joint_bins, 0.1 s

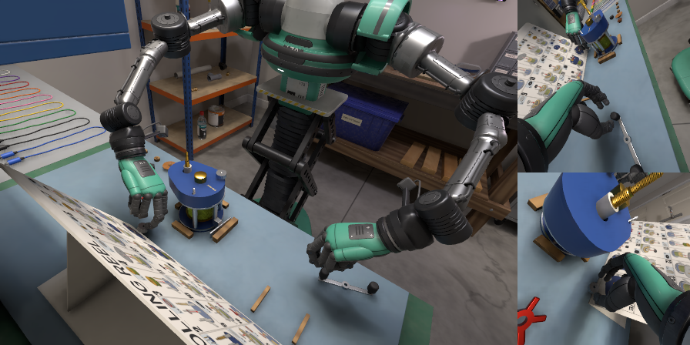R joints 79 18 -97 51 117 -41 -82, 632 -38 57, 33 -2 -94, -1 100 -3, 31, tips 15 24 124, 23 70 125, 6 70 125, -10 40 66, -21 39 59. L joints 63 69 -75 78 121 -59 -76, 488 351 82, 0 -3 -100, -35 94 -3, 31, tips 15 -24 124, 24 -70 126, 6 -70 125, -10 -40 66, -22 -39 59. Torso joints 293. Base. Camera 857 358 525, -70 -38 -60, -56 82 12

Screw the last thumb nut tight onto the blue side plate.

128 128 128 127 128 128 128 82 128 128 128 128 128 128 128 128 128 128 128 128 128 128 128 128 128 128 128 128 128 128 82 128 128 128 128 128 128 128 128 128 128 128 128 128 128 128 128 128 128 128
